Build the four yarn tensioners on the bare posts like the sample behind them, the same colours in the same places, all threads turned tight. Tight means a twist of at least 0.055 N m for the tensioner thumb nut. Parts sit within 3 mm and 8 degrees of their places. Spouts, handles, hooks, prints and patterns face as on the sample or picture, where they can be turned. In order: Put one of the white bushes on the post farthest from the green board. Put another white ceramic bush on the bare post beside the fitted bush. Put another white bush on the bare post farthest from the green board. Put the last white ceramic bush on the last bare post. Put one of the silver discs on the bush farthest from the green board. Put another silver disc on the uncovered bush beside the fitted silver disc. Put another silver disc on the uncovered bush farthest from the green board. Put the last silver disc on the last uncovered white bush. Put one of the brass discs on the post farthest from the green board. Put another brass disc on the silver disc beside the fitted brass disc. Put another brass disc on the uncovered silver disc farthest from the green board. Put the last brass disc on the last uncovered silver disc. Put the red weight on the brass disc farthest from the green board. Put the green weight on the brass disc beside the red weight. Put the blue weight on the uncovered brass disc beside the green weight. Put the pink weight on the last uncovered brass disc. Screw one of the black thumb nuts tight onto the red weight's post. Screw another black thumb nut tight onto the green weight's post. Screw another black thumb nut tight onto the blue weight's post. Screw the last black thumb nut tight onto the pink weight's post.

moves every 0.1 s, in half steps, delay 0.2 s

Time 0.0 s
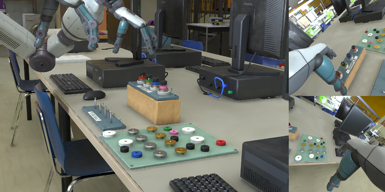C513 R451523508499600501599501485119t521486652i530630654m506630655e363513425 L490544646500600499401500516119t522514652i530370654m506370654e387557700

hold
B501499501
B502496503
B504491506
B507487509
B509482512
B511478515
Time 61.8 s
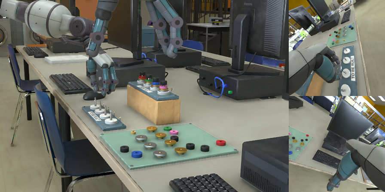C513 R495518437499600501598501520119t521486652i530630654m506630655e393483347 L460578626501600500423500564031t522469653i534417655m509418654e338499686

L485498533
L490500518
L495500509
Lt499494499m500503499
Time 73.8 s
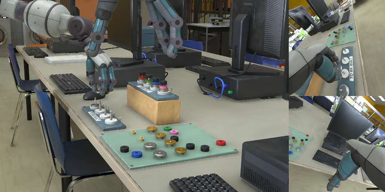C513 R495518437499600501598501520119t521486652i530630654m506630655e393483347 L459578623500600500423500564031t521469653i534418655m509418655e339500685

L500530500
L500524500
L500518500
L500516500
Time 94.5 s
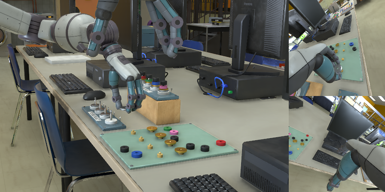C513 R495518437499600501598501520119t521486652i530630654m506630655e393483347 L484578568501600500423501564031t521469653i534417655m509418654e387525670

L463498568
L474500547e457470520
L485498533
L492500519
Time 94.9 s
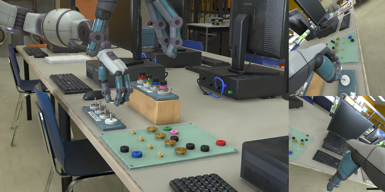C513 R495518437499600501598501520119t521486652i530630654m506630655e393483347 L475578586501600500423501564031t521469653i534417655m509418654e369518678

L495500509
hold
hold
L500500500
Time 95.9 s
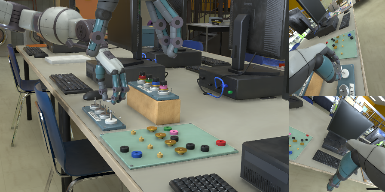C513 R495518437499600501598501520119t521486652i530630654m506630655e393484347 L472579591500600500423500564031t521469653i534417655m509418654e365515680

L500526500
L500520500
L500518500500502500500
L499518502
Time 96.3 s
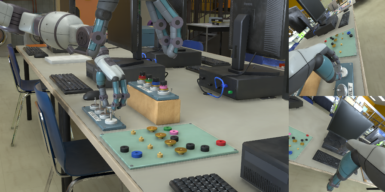C513 R495518437499600501598501520119t521486652i530630654m506630655e393484347 L472584591500600500423500564031t521469653i534417655m509418654e365517680

L499520502500500500500
L500520500
L498524499
L498528499
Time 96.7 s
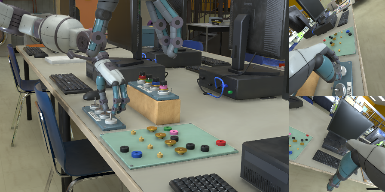C513 R495518437499600501598501520119t521486652i530630654m506630655e393484347 L472588591500600500424500565031t521469653i534417655m509418654e365518679

L500526500
L500520500
L500512500
hold
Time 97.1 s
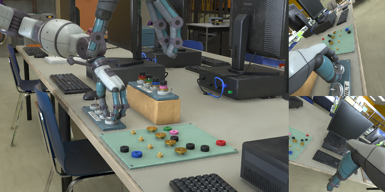C513 R495518437499600501598501520119t521486652i530630654m506630655e393484347 L472594591500600500424500565031t521469653i534417655m509418655e365520678

hold
L500500500t500495499i500503499m500503499
L500498500t500498500i500501500m500501500
Lt500501500i500499500m500499500
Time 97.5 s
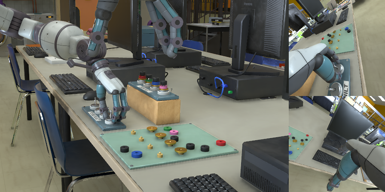C513 R495518437499600501598501520119t521486652i530630654m506630655e393484347 L472595591500600500424500565031t521469653i534417655m509418655e365521678

L500496500
L500488500t500501500i500499500m500499500
L500476500t500501500i500499500m500499500
L500460500t500503500i500497500m500496500
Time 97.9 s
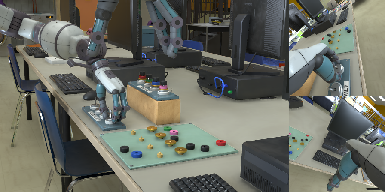C513 R495518437499600501598501520119t521486652i530630654m506630655e393484347 L472594591500600500424500565034t521470653i534416655m509417655e365521678

L503446499t500501500m500495500e503476506
L516432491e520476502
L534430480
L558456465
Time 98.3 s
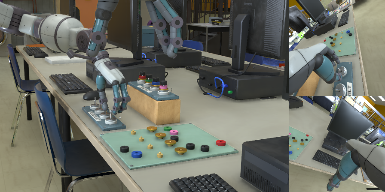C513 R495518437499600501598501520119t521486652i530630654m506630655e393484347 L473585591500600500424500565039t521472653i534413655m509413655e365518679

L578486454t501500500
L588506448500498500500
L588512448
L585520448500498500500e586528451
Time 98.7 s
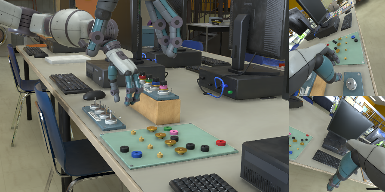C513 R495518437499600500598501520119t521486652i530630654m506630655e393484347 L488578582500600500423500564039t521472653i534413655m509412655e382521673

L580526453501496498500e577524451
L564536462
L544544474501498498500
L523540487
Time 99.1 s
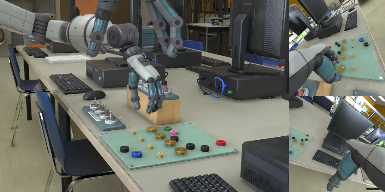C513 R495518437499600500598501520119t521486652i530630654m506630655e393484347 L503582573499600500422500563039t522472653i534413655m509412655e395526665

L509530496499498497500
L502518501
L500510500
hold
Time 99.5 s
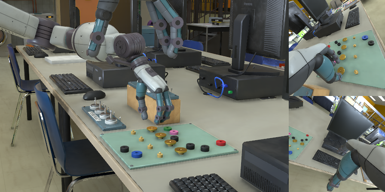C513 R495518437499600501598501520119t521486652i530630654m506630655e393483347 L508590570500600500422500562039t522472653i534413655m509412655e400531660

hold
hold
hold
L499514502
L500526500
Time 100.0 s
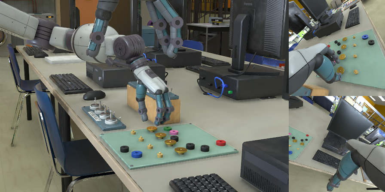C513 R495518437499600501598501520119t521486652i530630654m506630655e393483347 L508590570500600500422500562039t522472653i534413655m509412655e400531660

L500534500
L502530501
L500522500
L500512500
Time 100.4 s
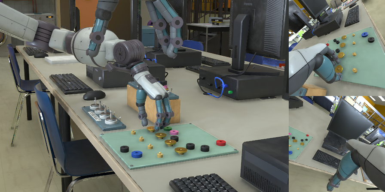C513 R495518437499600501598501520119t521486652i530630654m506630655e393483347 L508595570500600500422500562039t522472653i534413655m509412655e399533659

hold
hold
hold
Lt500498500i499502500m500502500
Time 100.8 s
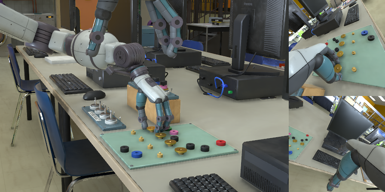C513 R495518437499600501598501520119t521486652i530630654m506630655e393483347 L508597570500600500422500562039t522472653i534413655m509412655e399534659

Lt500495500i499505500m500506500
hold
Lt500494500i500505500m500506500
L500504500500500500500t500494500i500505500m500506500
Lt500497500i500501500m500506500
Lt500497499i500501499m500501499
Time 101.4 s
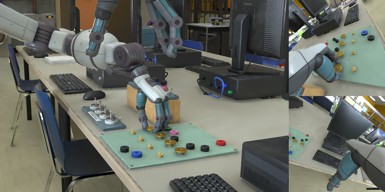C513 R495518437499600501598501520119t521486652i530630654m506630655e393483347 L508597570500600500422500562031t522469654i533418655m509419655e399534659

Lt500493498i500502499m500501498
Lt500491498i500504499m500502498
L500502500
L501500498
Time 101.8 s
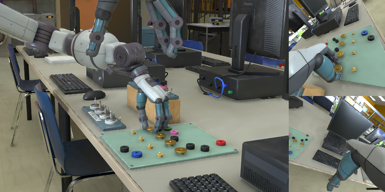C513 R495518437499600501598501520119t521486652i530630654m506630655e393483347 L508597570500600500422500562029t522469654i534419654m509420654e399534659

L501496498
L500490500
L499482502
L500478500
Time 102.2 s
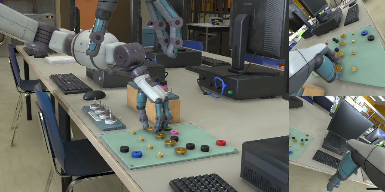C513 R495518437499600501598501520119t521486652i530630654m506630655e393483347 L508597570500600500422500562028t521468653i534419655m509420654e399534659

L500484500
hold
hold
hold
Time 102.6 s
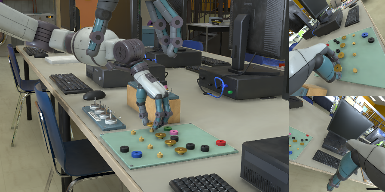C513 R495518437499600501598501520119t521486652i530630654m506630655e393483347 L508593570500600500422500562028t521468653i534419655m509420654e399533659

L501486498e504488505
L500470500t502493498
L493450508
L481442522
L462446550
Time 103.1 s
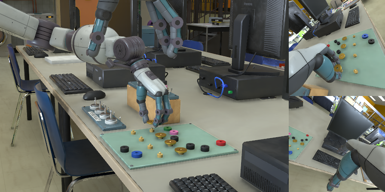C513 R495518437499600501598501520119t521486652i530630654m506630655e393484347 L508589570500600500422500562028t522468653i534419655m509420654e400530661

L442464573
L429482589499502502500e411462559
L427492592e407460554
L427498592e402460549
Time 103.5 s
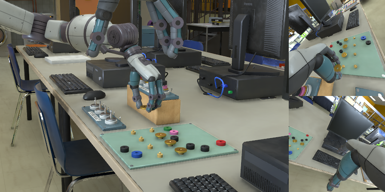C513 R495518437499600501598501520119t521486652i530630654m506630655e393483347 L499580582501600500422500562028t522468653i534419655m509420654e386523671

L427498592e401458544
L427500592501502503500
L427498592
L427498592
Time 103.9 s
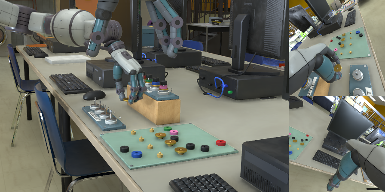C513 R495518437499600501598501520119t521486652i530630654m506630655e393483347 L483579601501600500422500563028t522468653i534419655m509420654e365514680

L427498592
L427498592499502502500
L429500589
L437498577
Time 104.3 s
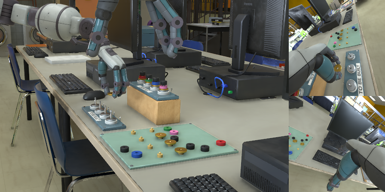C513 R495518437499600501598501520119t521486652i530630654m506630655e393483347 L468579620500600500423500563028t522468653i534419655m509420654e345503685

L450498562
L465500543500502500500
L479500530
L489500517
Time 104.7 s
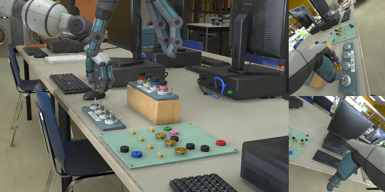C513 R495518437499600501598501520119t521486652i530630654m506630655e393483347 L457578634500600500423500564028t522468653i534419655m509420654e334496686

L492500510
hold
hold
hold
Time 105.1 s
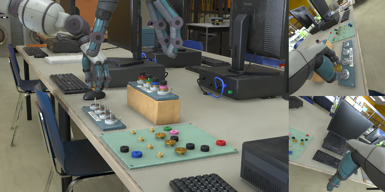C513 R495518437499600501598501520119t521486652i530630654m506630655e393484347 L453578639500600500424501565028t522468653i534419655m509420654e330493686

L502510501499500502500
L501522503496500503500
L500530504495500502500
L500528504496500500500
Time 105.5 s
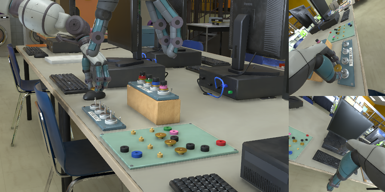C513 R495518437499600501598501520119t521486652i530630654m506630655e393484347 L453580639499600499424500565028t522468653i534419655m509420654e331494686

L501524503
L500518500
L500516500
L500518500
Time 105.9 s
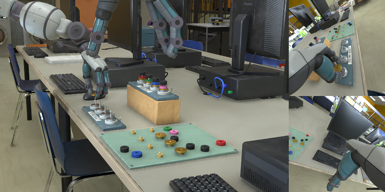C513 R495518437499600501598501520119t521486652i530630654m506630655e393484347 L453585639499600497424502565028t522468653i534419655m509420654e331496686

L501520498
L500522500
L500522500t500494499i499505499
L498522499
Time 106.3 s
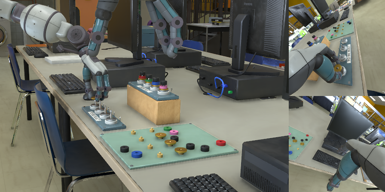C513 R495518437499600501598501520119t521486652i530630654m506630655e393484347 L453589639500600497424502565028t522468653i534419655m509420654e332497686

L500520500
L499518502
hold
hold
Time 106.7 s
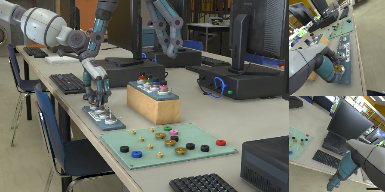C513 R495518437499600501598501520119t521486652i530630654m506630655e393484347 L453594639499600497424502565028t522468653i534419655m509420654e333499685

hold
Lt501495499i499503499m500502500
Lt500498500i500501500m500501500
L500500500t500501500i500499500m500499500
L500498500
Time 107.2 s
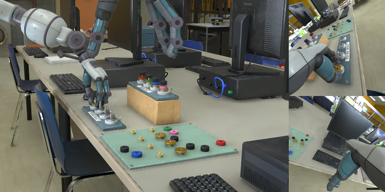C513 R495518437499600501598501520119t521486652i530630654m506630655e393484347 L453594639500600497424502565028t522468653i534419655m509420654e333499685

L500488500t500501500i500499500m500499500
L500474500t500501500i500499500m500499500
L500454500t500503500i500497500m500497500
L502438496i500496500m500495500
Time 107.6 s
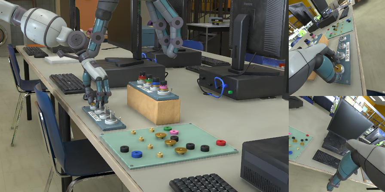C513 R495518437499600501598501520119t521486652i530630654m506630655e393484347 L453593639500600497424502565031t522469653i534417655m509419654e333498685

L518432476t500502500i500496500m500495500
L536440447500498500500e529502502
L553464424e555522500
L563484409500498500500e573542496
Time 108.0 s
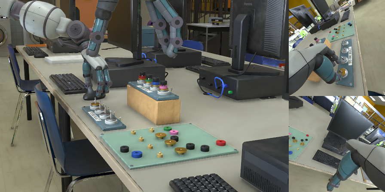C513 R495518437499600501598501520119t521486652i530630654m506630655e393484347 L455580636500600497424502565038t522472653i534413655m509414654e334496686

L565502401500498500500
L562506404500496500500
L563504405
L563504405501498498500
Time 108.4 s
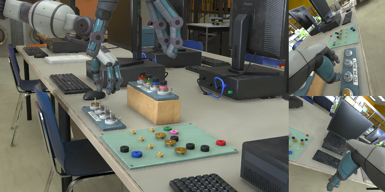C513 R495518437499600501598501520119t521486652i530630654m506630655e393484347 L466577620499600497423501563039t522472653i534413655m509413654e346503685

L563504405501498498500e595544472
L563504405501498498500e595540468
L563504405501498498500e596540461
L563506405501498498500e595542456
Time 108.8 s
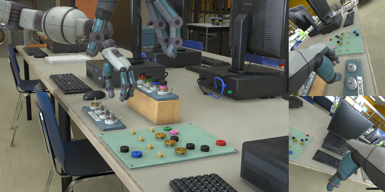C513 R495518437499600500598501520119t521486652i530630654m506630655e393484347 L481578597499600498421501562039t522472653i534413655m509413654e370516678

L563504405501496498500e593538451
L563504405e593534446
L563502405501498498500
L561504406501498498500
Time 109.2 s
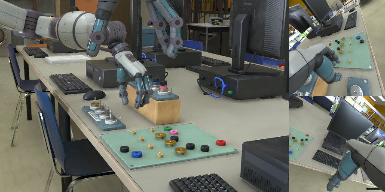C513 R495518437499600500598501520119t521486652i530630654m506630655e393484347 L493579580499600498420500560039t522472653i534413655m509413654e386523671

L562504404501498498500
L563506405501498498500
L562510406501498498500e581518423
L560518410501496498500e572514426
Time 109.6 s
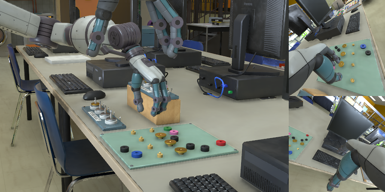C513 R495518437499600500598501520119t521486652i530630654m506630655e393484347 L506580560499600499419500559039t522472653i534413655m509413654e405529658

L549528427
L533540447501498498500
L519538474501498498500
L508532490501498498500
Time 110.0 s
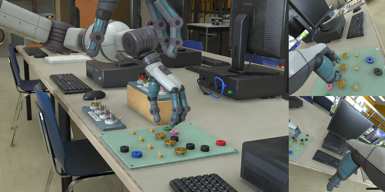C513 R495518437499600500598501520119t521486652i530630654m506630655e393484347 L518583541499600499418500557039t522472653i534412655m509413654e420533642

L501520498
L498510499
L500504500
hold
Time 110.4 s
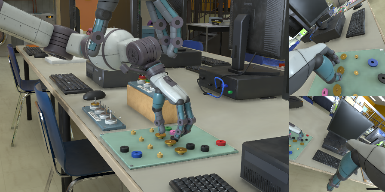C513 R495518437499600501598501520119t521486652i530630654m506630655e393483347 L521590537500600500417500556039t522472653i534412655m509413654e422537637

hold
hold
L500512500
L501524498
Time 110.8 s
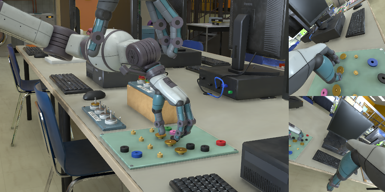C513 R495518437499600501598501520119t521486652i530630654m506630655e393483347 L521591537500600500417500556039t522472653i534412655m509413654e422537637

L501532498
L500528500
L499522502
L500512500
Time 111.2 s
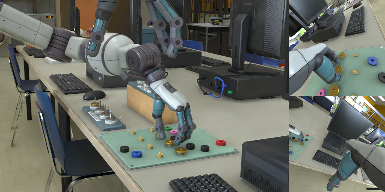C513 R495518437499600501598501520119t521486652i530630654m506630655e393483347 L521595537500600500417500556039t522472653i534412655m509413654e421539636

L500504500
hold
hold
Lt500497500i500502500m500501500
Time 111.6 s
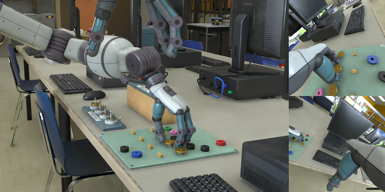C513 R495518437499600501598501520119t521486652i530630654m506630655e393483347 L521597537500600500417500556038t522472653i534413655m509413654e421540636

Lt500494500i500506500m500504500
hold
Lt500495500i500506500m500505500
Lt500501500i500506500m500505500
